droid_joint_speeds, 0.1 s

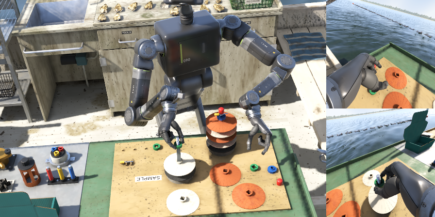R joints 24 23 -15 128 -6 -103 94, 491 -260 197, 62 27 -74, 40 -92 0, 17, tips 17 24 124, 15 69 126, 6 44 67, -10 41 59, -21 41 54. L joints 67 29 -79 94 17 -64 132, 618 47 151, 47 -58 -67, -77 -63 1, 30, tips 15 -16 125, 15 -78 126, 7 -44 74, -10 -40 66, -21 -39 60. Torso joints 364. Base. Camera 1807 -693 1538, -74 22 -64, 34 94 -8

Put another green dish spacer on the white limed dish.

[-0.40, 0.11, -0.11, -0.14, -0.12, 0.49, 0.29, 0.99, 0.014, 0.013, -0.004, 0.001, -0.008, -0.013, 0.000, 0.000, 0.000, 0.000, 0.000, 0.000, 0.000, 0.000, 0.000, 0.01, 0.00, 0.00, 0.01, 0.00, -0.01, 0.00, 0.68, 0.000, 0.000, 0.000, 0.000, 0.000, 0.000, 0.000, 0.000, 0.000, 0.000, 0.000, 0.000, 0.000, 0.000, 0.000, -0.003, 0.000, 0.000, 0.00]
